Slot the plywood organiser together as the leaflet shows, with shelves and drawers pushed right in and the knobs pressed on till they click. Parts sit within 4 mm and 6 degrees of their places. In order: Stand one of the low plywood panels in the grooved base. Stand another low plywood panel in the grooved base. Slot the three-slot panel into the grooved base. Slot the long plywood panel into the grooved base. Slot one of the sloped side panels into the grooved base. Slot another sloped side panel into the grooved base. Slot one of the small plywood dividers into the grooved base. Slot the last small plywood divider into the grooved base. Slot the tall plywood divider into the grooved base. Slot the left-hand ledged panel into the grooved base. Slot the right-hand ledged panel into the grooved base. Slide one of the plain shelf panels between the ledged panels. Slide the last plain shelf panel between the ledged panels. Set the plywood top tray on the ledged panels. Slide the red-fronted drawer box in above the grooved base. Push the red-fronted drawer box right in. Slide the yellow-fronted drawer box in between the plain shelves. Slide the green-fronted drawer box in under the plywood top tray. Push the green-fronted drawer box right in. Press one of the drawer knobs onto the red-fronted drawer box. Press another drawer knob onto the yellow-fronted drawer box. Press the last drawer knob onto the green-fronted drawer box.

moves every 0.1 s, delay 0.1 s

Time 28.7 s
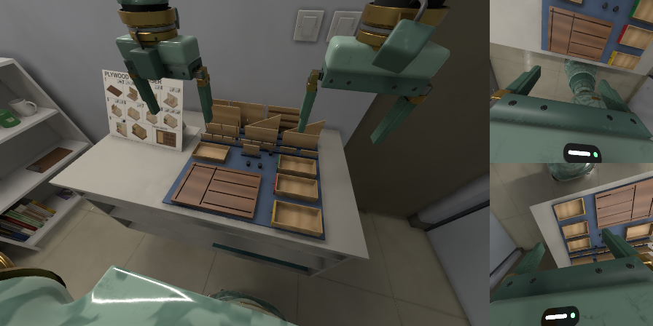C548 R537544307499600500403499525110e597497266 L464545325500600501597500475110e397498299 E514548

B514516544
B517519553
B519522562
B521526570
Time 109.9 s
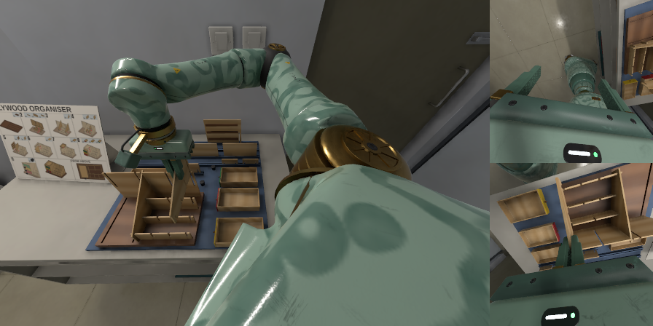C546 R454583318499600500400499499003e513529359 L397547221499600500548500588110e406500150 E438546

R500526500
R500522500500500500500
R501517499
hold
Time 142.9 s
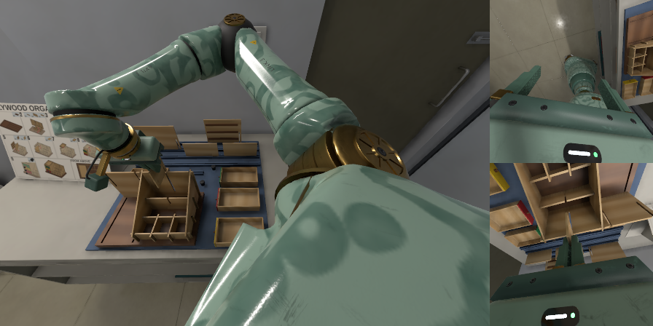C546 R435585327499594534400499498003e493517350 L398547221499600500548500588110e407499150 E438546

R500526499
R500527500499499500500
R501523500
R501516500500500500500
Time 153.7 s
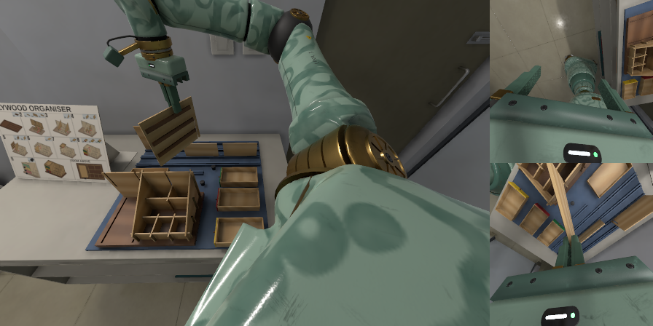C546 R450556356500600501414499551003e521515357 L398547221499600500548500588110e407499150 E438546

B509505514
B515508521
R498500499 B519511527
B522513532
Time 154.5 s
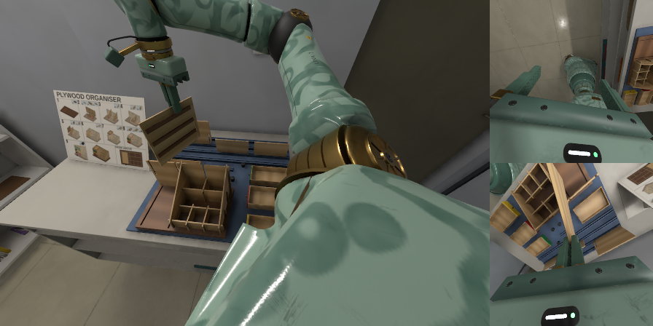C546 R450556356500600501414499551003e521515357 L398547221499600500548500588110e407499150 E438546

B521512530
B517510525
B513507519
B508504511
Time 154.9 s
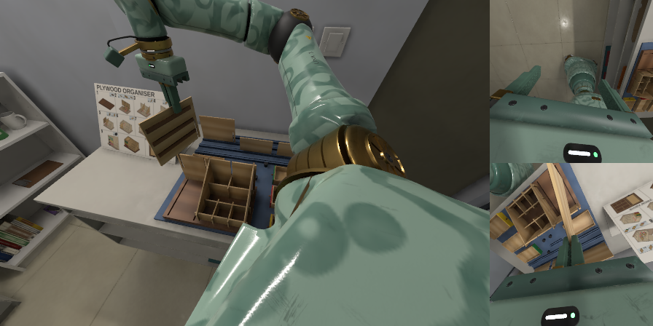C546 R450556356500600501414500551003e519515357 L398547221499600500548500588110e407499149 E438546

hold
hold
hold
hold
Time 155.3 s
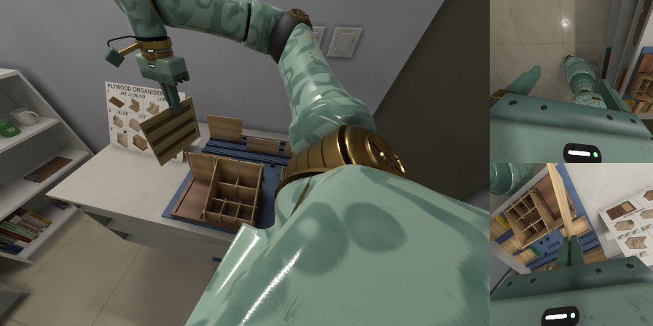C546 R450556356500600501414499551003e521515357 L398547221499600500548500588110e407499150 E438546

hold
R498499495500497500500
R496498489500494500500
R493500481500489500500
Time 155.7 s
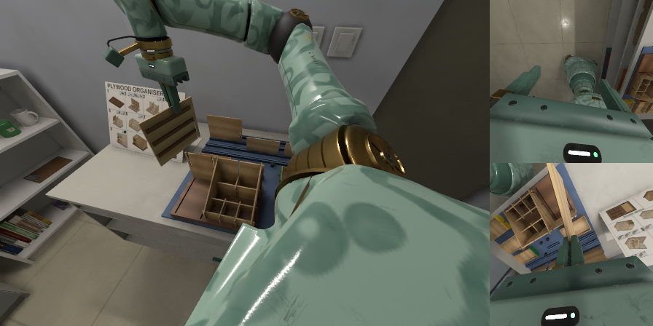C546 R450556356500600501414499551003e521515357 L398547221499600500548500588110e407499150 E438546

R490502476500485500500
R490507477499484500500
R492511481499485500500
R496513488499490500500
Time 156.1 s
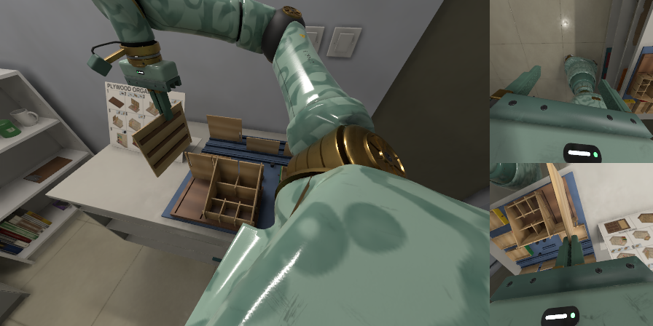C546 R445557347500600500405499533003e516515357 L398547221499600500548500588110e407499150 E438546

R499511494500495501500
R501506498
hold
hold
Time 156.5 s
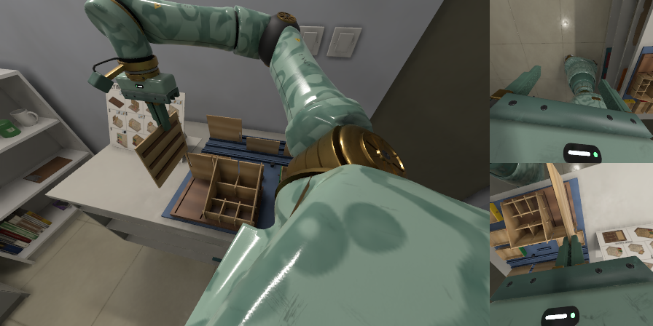C546 R444562343499600500403499523003e515516357 L398547221499600500548500588110e406499150 E438546

hold
hold
R500501500500500499500
R499503500
R499506500
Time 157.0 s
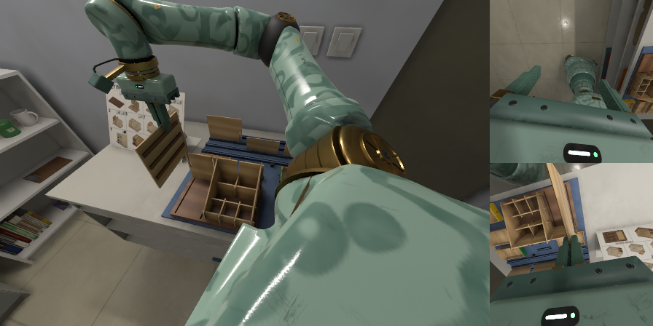C546 R444562343500600500403500523003e515516357 L398547221499600500548500588110e406499150 E438546

R500509500
R501515500
R500521500
R500526499
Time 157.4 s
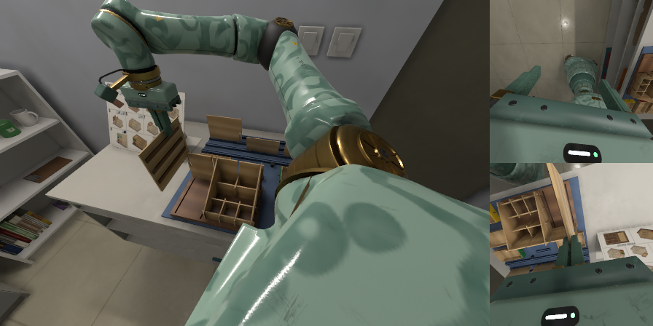C546 R444566343500600500403500523003e514518357 L398547221499600500548500588110e406499150 E438546

R500526499
R501522500
R501516500
R501508499
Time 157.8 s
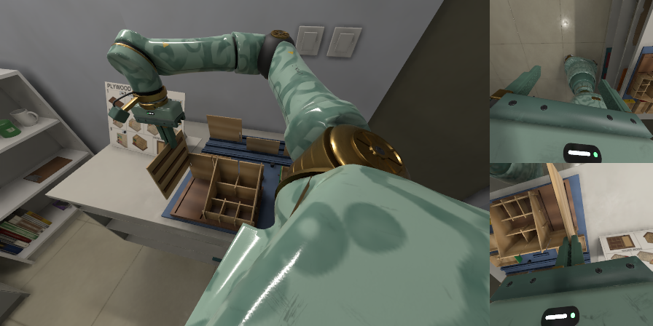C546 R444578343500600500403500523003e514523359 L398547221499600500548500588110e406499150 E438546

hold
hold
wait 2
R500504500
R500509500
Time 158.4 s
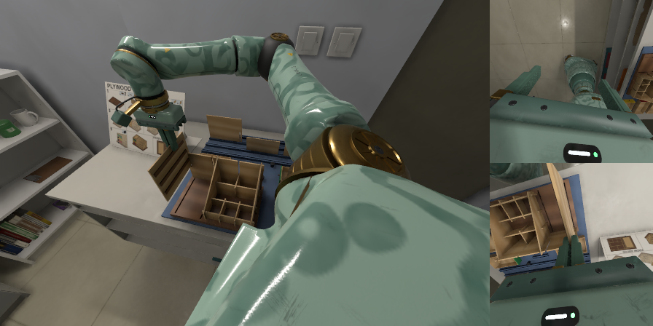C546 R444579343500600500403500523003e515525359 L398547221499600500548500588110e406499150 E438546

R501512500
R501512500
hold
R500502499
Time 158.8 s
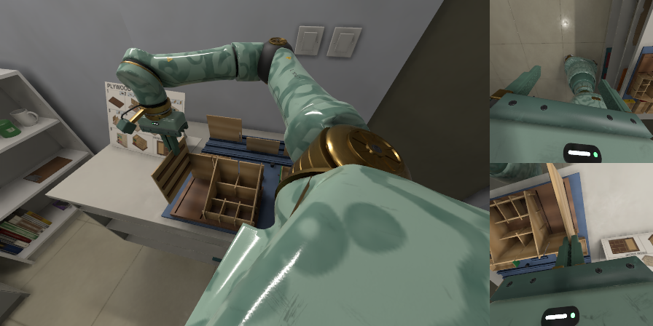C546 R444584343500600500403500523003e515527359 L398547221499600500548500588110e406499150 E438546

hold
hold
hold
R501506500
R501513500
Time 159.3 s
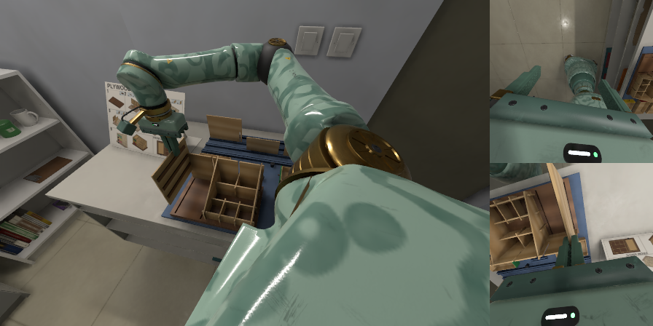C546 R444585343500600500403500523003e514527359 L398547221499600500548500588110e406499150 E438546

R501521500
R500525499
R500523499
R500519499
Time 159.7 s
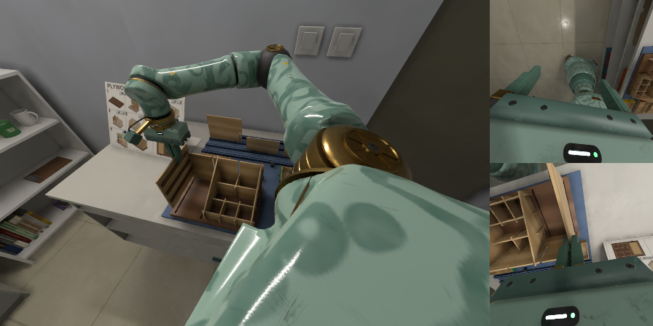C546 R444591343500600500403500523003e514530360 L398547221499600500548500588110e406499150 E438546

R501514500
R501510500
R501506499
hold
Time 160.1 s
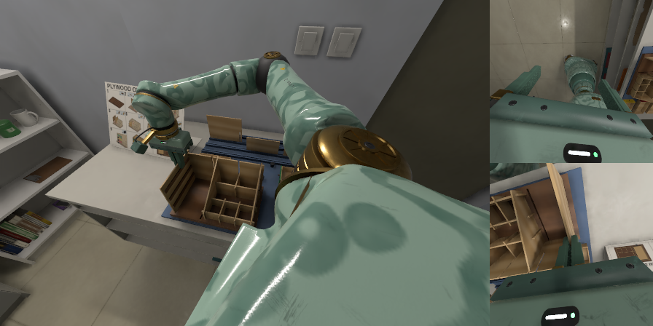C546 R444599343500600500403500523003e514533360 L397547221499600500548500588110e406499150 E438546

R500504498
hold
hold
R500504498501500500513
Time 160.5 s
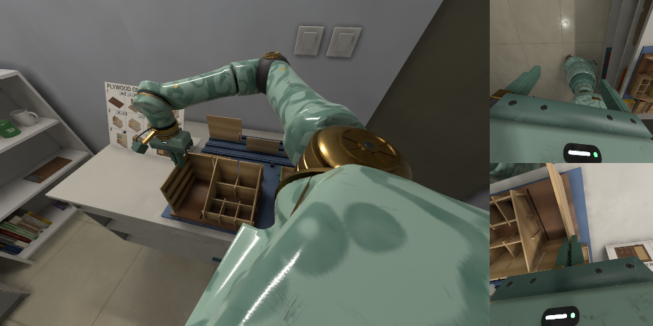C546 R444599344500600500403500523003e514533360 L397547221499600500548500588110e406499150 E438546

hold
R500502499
hold
hold
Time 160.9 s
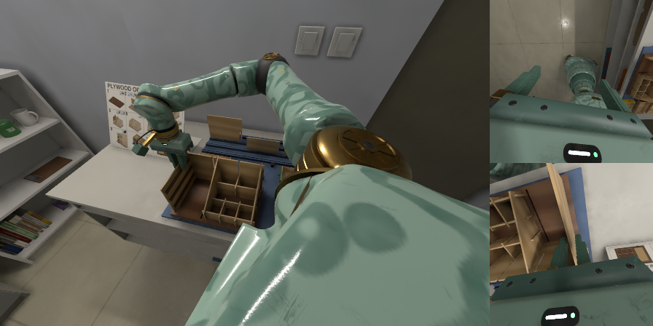C546 R444600343500600500403500523016e514534360 L398547221499600500548500588110e407499150 E438546

hold
hold
hold
R500491500
R501482501
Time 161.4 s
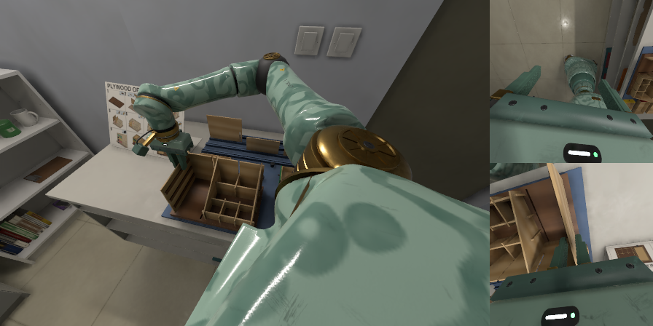C546 R444600343500600500403500523016e514534360 L398547221499600500548500588110e407499150 E438546

R502479505500505500500
R504480511500510500500
R508481520500515500500
R512481528500519500508
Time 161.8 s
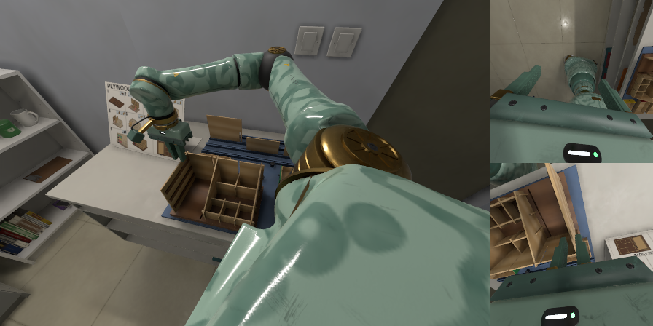C546 R445592345499600501404499530016e516531360 L398547221499600500548500588110e406499150 E438546

R514483533501520500500
R515485535501520500500
R515488536500520500500
R516490537500520500500
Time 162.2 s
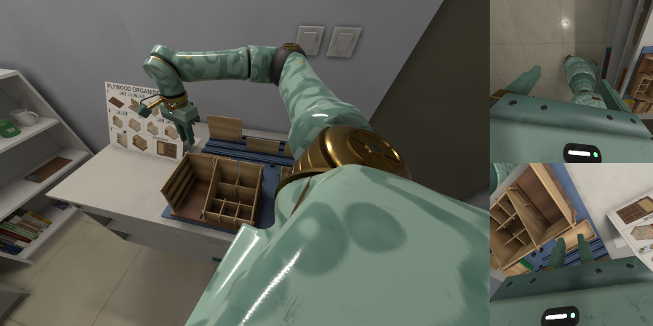C546 R450585358499600501416499555024e523529360 L398547221499600500548500588110e406499150 E438546

R518492538501520500500
R518494539501520500500
R518496539500520500500
R518498539500520500500
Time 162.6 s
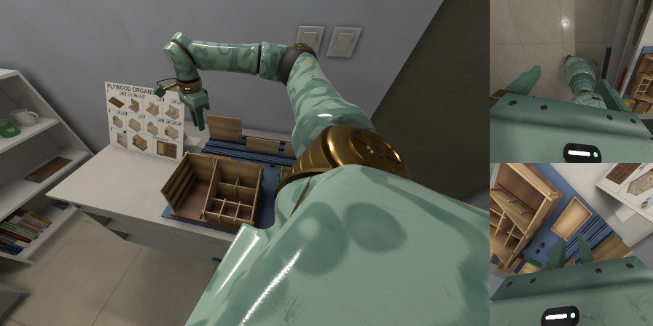C546 R457582375499600501436499577024e529529360 L398547221499600500548500588110e406499150 E438546

R518500539500520500500
R518502538501520500500
R518503537501520500500
R518505537500520500500
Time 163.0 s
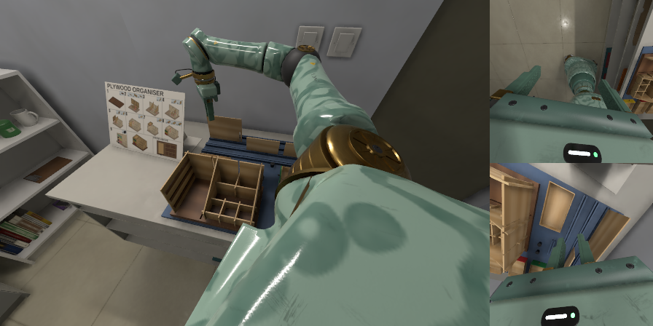C546 R465582391500600501461499592024e531530360 L398547221499600500548500588110e406499150 E438546

R517508535500520500500
R516510533500520500500
R515512531501520500500
R514514529501519500500
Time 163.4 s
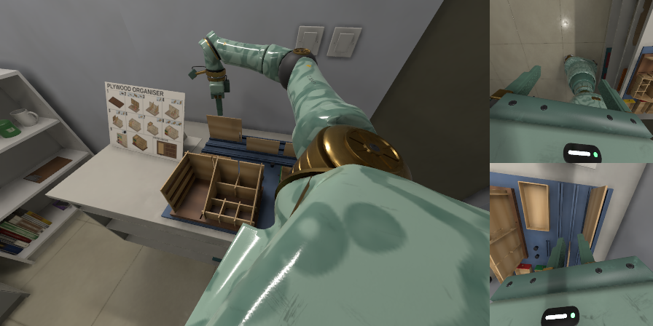C546 R474586407500600500493500600024e529532361 L398547221499600500548500588110e406499150 E438546

R513517526500519500500
R511518522500518500500
R507516514501512499500
R503513507501507499500
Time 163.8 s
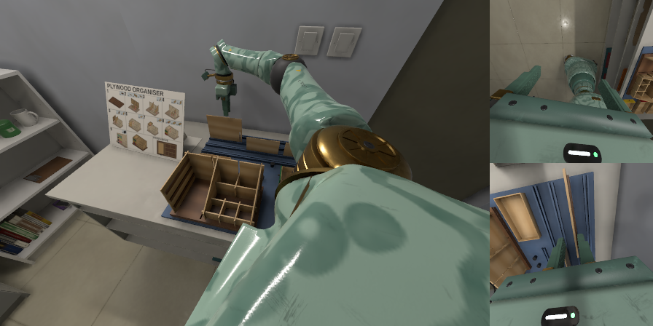C546 R479593418501600500520500598024e524535361 L398547221499600500548500588110e406499150 E438546

hold
R500502500
hold
hold
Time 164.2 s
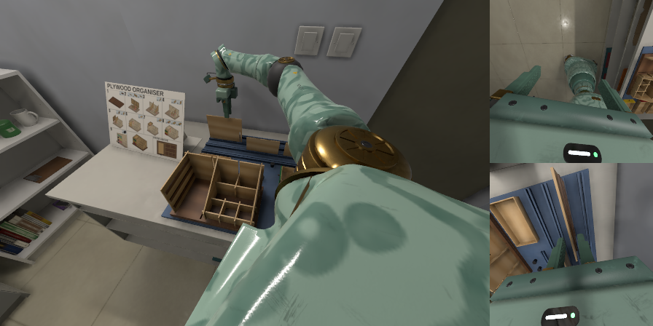C546 R479595419501600501523499597024e523536361 L398547221499600500548500588110e406499150 E438546

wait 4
R499499500
hold
hold
hold
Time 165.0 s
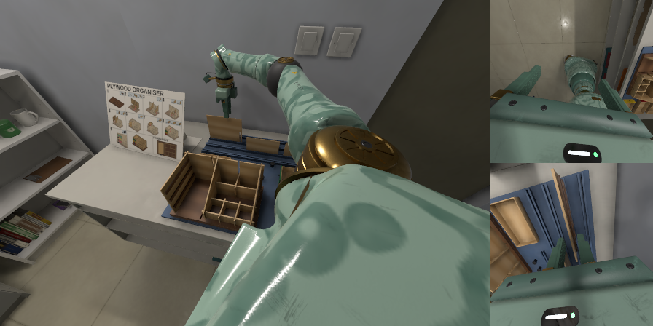C546 R479595419501600501523499597024e522536361 L398547221499600500548500588110e406499150 E438546

R501506499
R502512498
R501515499
R500514499
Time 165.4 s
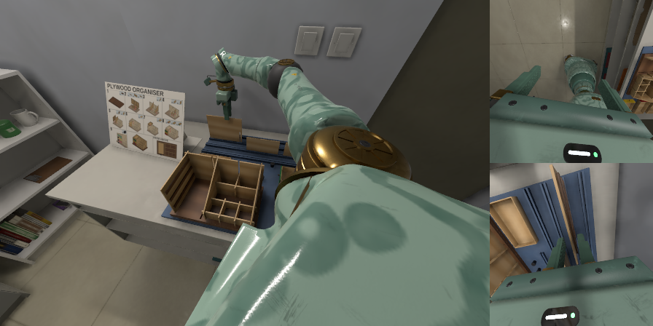C546 R480599418502600501523499597024e523537361 L398547221499600500548500588110e406499150 E438546

R500509499
hold
R501499500500500501500
R500499500500500501476
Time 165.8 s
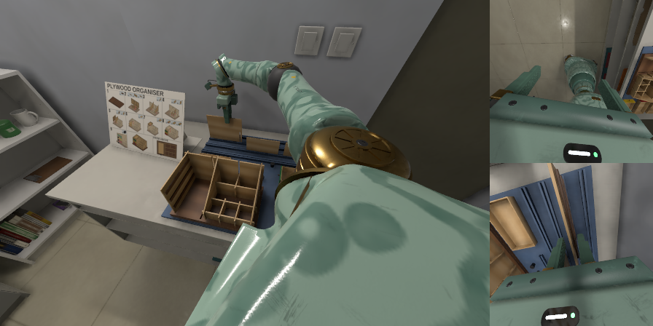C546 R479602418501600501523499597024e523539361 L398547221499600500548500588110e406499150 E438546

hold
hold
hold
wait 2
R500491500
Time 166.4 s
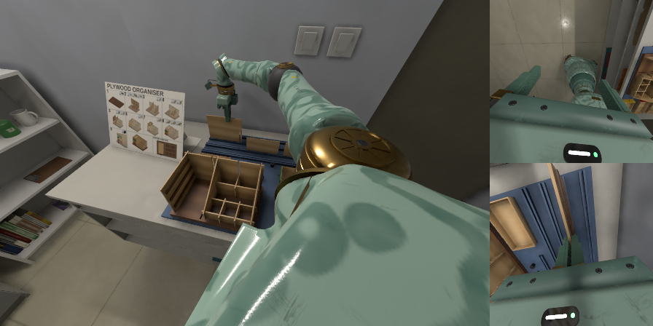C546 R479602418501600501523499597003e523539361 L398547221499600500548500588110e406499150 E438546

R500482500
R500475499500499500500
R500472496500497500500
R498470489500492499500
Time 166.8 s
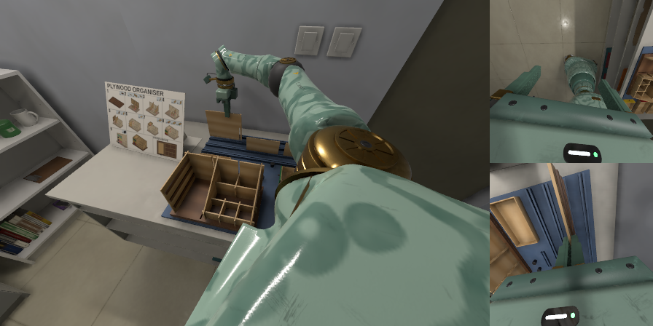C546 R479594418501600501522499597003e524536361 L398547221499600500548500588110e406499150 E438546

R495469482500486499500
R494467475500483499500
R494467470500481500500
R494469466499481500500e517486498 Le500500500
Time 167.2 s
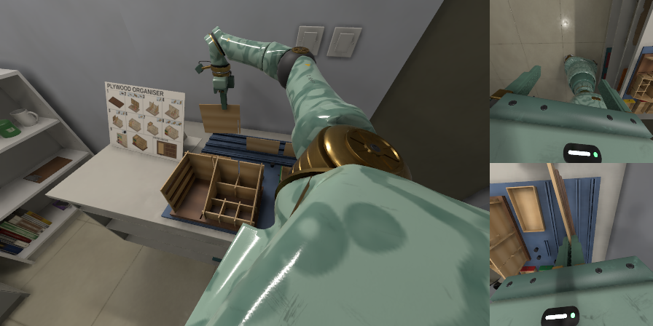C546 R477581410501600502503498600003e528531361 L398547221499600500548500588110e407499150 E438546

R494471463499480500500
R495472460499480499500
R495474459499480500500
R495476457499480500500
